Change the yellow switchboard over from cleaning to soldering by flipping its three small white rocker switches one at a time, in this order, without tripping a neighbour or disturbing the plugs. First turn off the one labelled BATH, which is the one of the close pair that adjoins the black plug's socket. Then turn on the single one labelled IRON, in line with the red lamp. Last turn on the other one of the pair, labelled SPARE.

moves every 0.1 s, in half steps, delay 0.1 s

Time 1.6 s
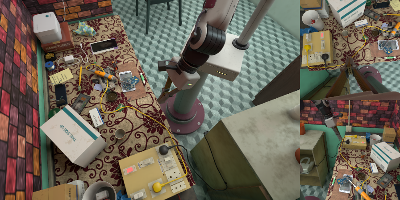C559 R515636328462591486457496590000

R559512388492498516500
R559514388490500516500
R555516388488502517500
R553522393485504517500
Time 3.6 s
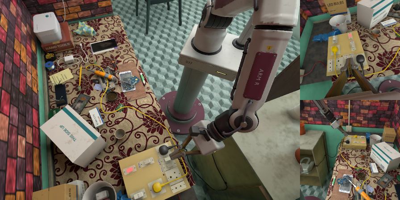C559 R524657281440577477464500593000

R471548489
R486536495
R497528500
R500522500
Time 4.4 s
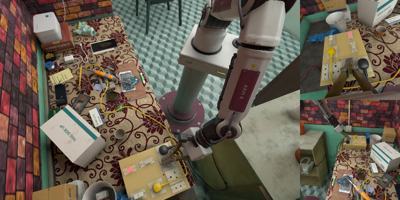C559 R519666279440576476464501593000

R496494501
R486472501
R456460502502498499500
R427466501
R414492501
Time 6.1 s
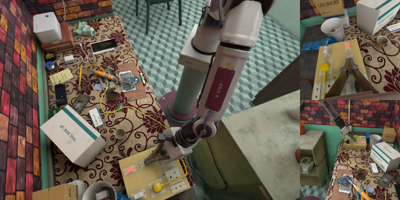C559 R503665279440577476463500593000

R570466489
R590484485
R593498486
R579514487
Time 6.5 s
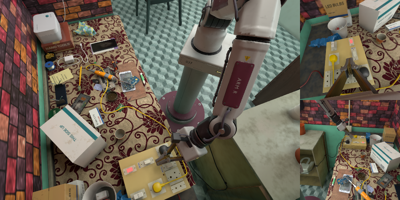C559 R517660277440577476463501593000

R558524490
R535528493
R518526496
R504522499
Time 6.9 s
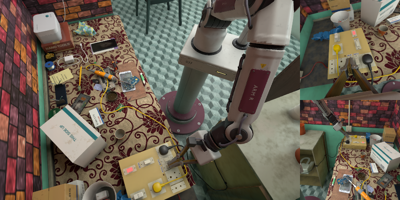C559 R525664275440577476463500593000

R500520500
hold
hold
hold
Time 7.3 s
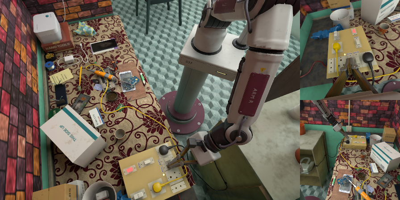C559 R525666275440576476463501593000

R501486502
R502458503502500499540
R510420510500500500540
R518400514500500500540
R525392519500500500540
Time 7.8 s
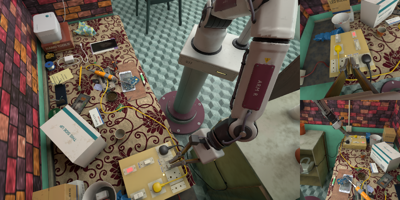C559 R526657276440576476463500593014

R525396519500500500540
R520408515500502500540
R511428511502502499540
R504456505502502499540
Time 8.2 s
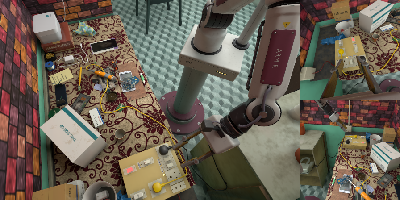C559 R530639279440576476463501593061

R501480502500500500540
R500496500500500500540
R500500500500500500540
R500500500500500500540
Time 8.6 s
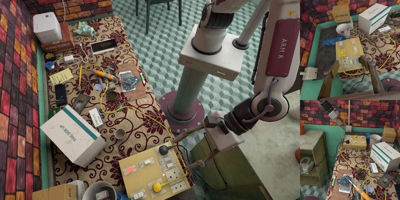C559 R531635280441577476463501593083

R500502500500500500540
R500502500500500500528
hold
hold
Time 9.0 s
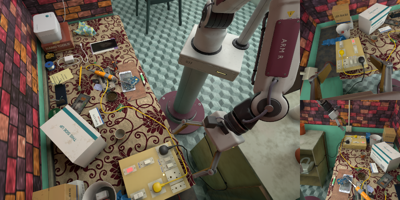C559 R531636280441577476463501593144

hold
hold
hold
hold
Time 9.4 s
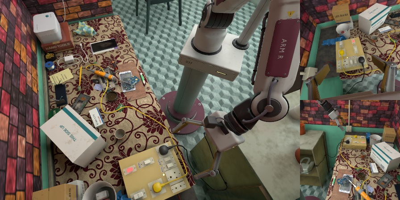C559 R531636280441577476463501593144

hold
hold
hold
hold
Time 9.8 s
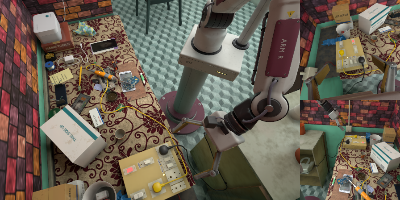C559 R531636280441577476463501593144

done
